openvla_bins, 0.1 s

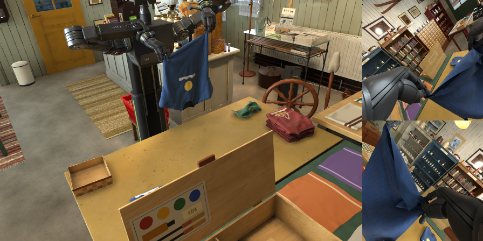R -90 -300 1345, 29 90 31, 69 3 -73, 0, tips 18 60 93, 17 72 108, 5 28 99, -11 57 103, -23 58 91. L 129 -453 1384, 10 95 28, -7 -28 96, 0, tips 10 -41 103, 18 -38 104, 3 -44 106, -11 -38 102, -23 -40 92. Base. Camera 888, -8 -85 -52

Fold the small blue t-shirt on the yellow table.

128 128 128 128 128 128 0 128 128 128 128 128 128 128 128 128 128 128 128 128 128 128 128 128 128 128 128 128 0 128 128 128 128 128 128 128 128 128 128 128 128 128 128 128 128 128 128
